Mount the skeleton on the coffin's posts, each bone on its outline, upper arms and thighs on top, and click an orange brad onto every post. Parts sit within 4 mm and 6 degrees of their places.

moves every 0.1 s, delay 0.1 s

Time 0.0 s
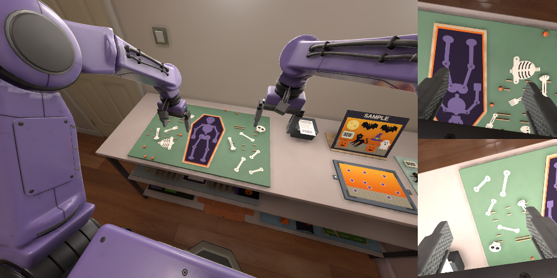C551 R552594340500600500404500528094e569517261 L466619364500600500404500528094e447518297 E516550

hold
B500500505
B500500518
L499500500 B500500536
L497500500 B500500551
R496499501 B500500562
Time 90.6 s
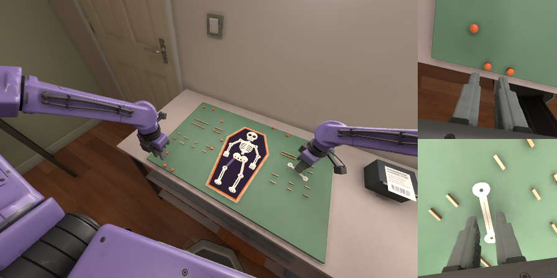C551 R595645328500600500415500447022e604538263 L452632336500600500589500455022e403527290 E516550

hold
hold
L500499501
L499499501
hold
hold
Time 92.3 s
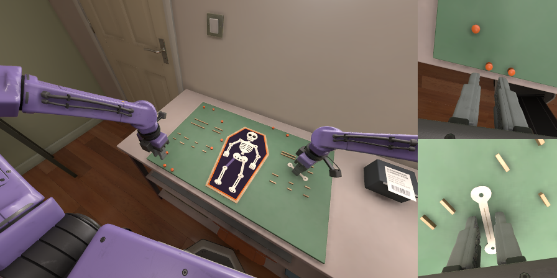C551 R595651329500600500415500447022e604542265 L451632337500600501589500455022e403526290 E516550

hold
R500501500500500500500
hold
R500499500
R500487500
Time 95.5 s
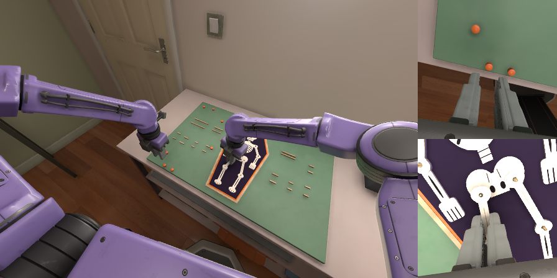C551 R524647339500600500574500432009e577555286 L451632337500600501589500455022e403526290 E516550

R500503500
hold
hold
hold
R500500500499500500513
hold
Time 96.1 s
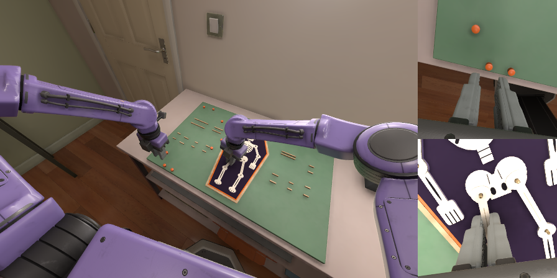C551 R524649339500600500574500432009e577556286 L451632337500600501589500455022e403526290 E516550

hold
hold
R500494500
R500485500
R508480495500501500500
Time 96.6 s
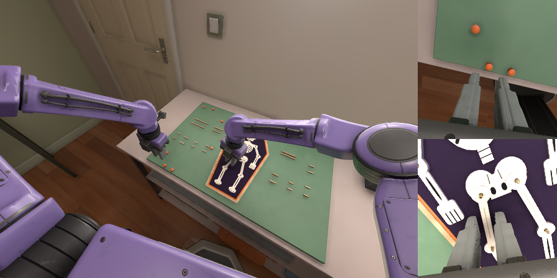C551 R524648339500600499574500432022e577556286 L451632337500600501589500455022e403526290 E516550

R522483486500504500500e524482487
R540488475500507500500e539480480
R555490466500509500500e550478471
R564489461500511500500e554477462
R567489458500511500500e555479455
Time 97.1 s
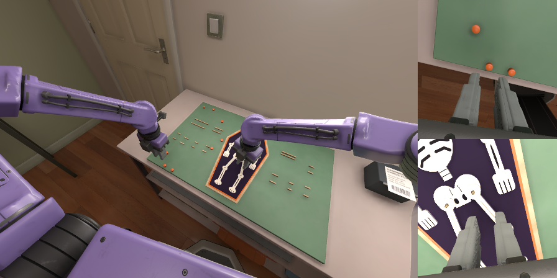C551 R538642331500600500568500427022e588549280 L451632337500600500589500455022e403526290 E516550

R567489457499512500500e553483450
R567489456499512500500e551488445
R568490457499512499500e548493440
R569490457499511499500
R569489457499511499500
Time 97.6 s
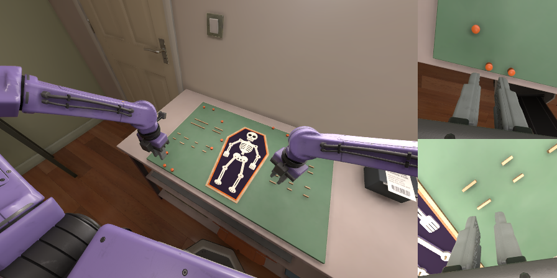C551 R567637313499600501554501416022e611542258 L451632337500600500589500455022e403526290 E516550

R569489457499511499500
R564490459499511499500e532521427
R555492464499510500500
R540495474499507500500
R523498486
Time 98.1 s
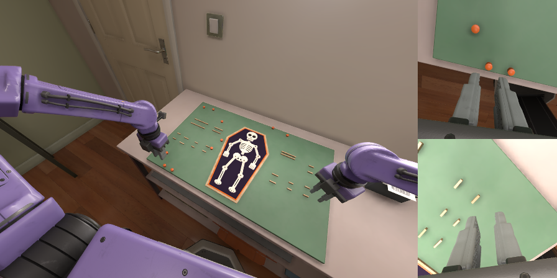C551 R594632296499600501540501408022e627548226 L451632337500600501589500455022e403527290 E516550

R509499494
hold
hold
hold
L514501508500489500500
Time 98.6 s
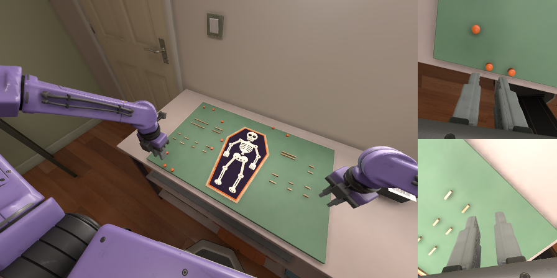C551 R598632293500600500538500408022e629552219 L451632337500600500589500455022e403526290 E516550

L530504517500477500500
L549507528500464500500
L562509534500455500500
L570510538500450499500
L572510539501447499500
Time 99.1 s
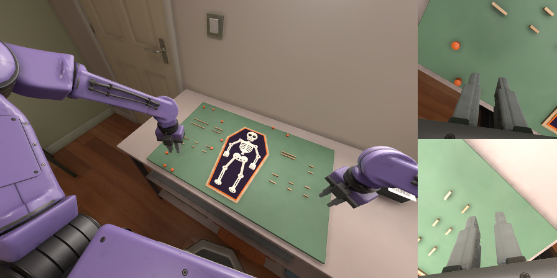C551 R598632293500600500538500408022e629551219 L468634346499600500600501497022e420524300 E516550

L572510539501447499500
L572510539501447499500
L572511539501447499500
L571512538501447499500
L563516533501452499500
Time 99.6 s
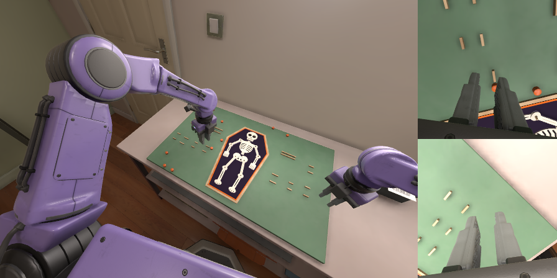C551 R598632293500600500538500408022e629551219 L498639363499600500572501569022e453532310 E516550

R500500500 L551519527501461499500
L531515517501475499500
hold
L503502503501496499500
hold
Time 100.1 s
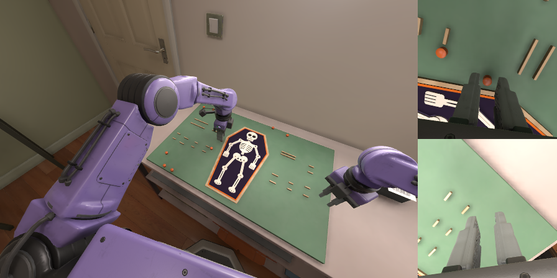C551 R598632293500600500538500408022e629552219 L515645372500600500535500593022e471547314 E516550

hold
L500507501
L499515501
L499518500
L499516500
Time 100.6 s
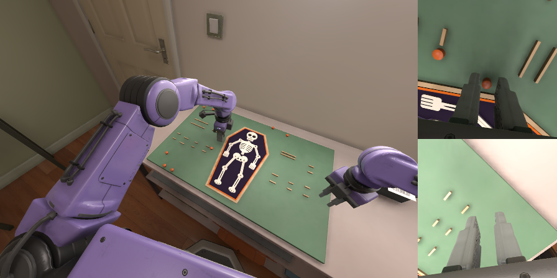C551 R598632293500600500538500408022e629552220 L515648372500600500535500594022e471549314 E516550

hold
L500504500
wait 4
L500501500
hold
hold
L500501500500500500478
hold
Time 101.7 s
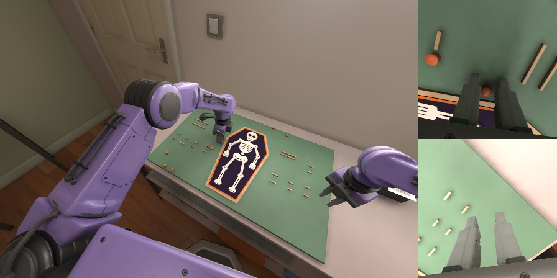C551 R598632293500600500538500408022e629552220 L515651372500600500535500594022e472551315 E516550

hold
hold
L500493500
L500480500
L505470497500504500500
L514470491500512500500
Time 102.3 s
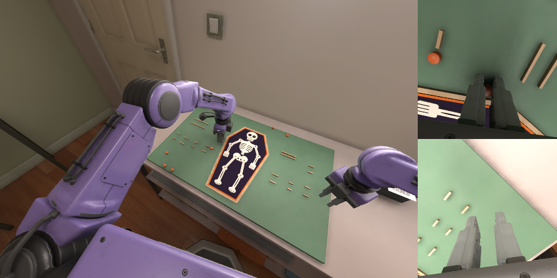C551 R598632293500600500538500408022e629552219 L515649372500600500535500594012e472550314 E516550

L522482485500520500500
L527498483500524500500
L525509485500522500500
L519512489500516500500
L511509493500509500500
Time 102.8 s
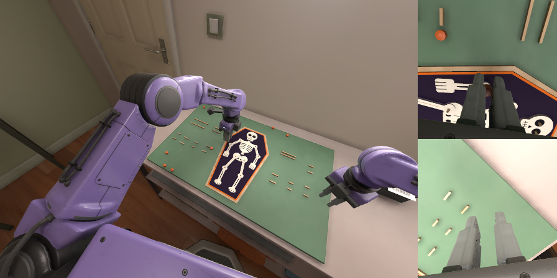C551 R598632293500600500538500408022e629552220 L523643367500600500558500581012e474547312 E516550

L505504497500504500500
L501501499
hold
hold
L499502500
L499504500500501499500
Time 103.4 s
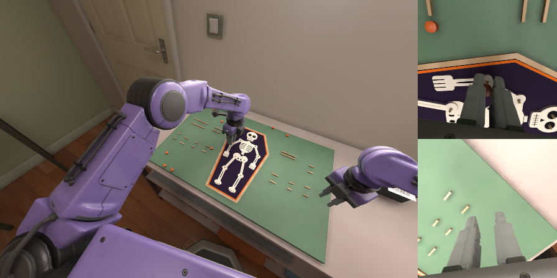C551 R598632293500600500538500408022e629552219 L526645365500600500565500576012e475548312 E516550

L499506500
L500507500
L500507500
L500506500
hold
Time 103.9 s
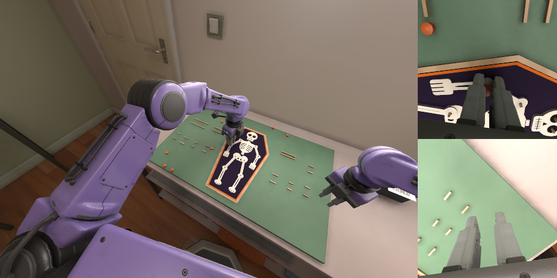C551 R598632293500600500538500408022e629552219 L526647365501600500565499576012e475550313 E516550

hold
hold
L500500500500500500510
hold
hold
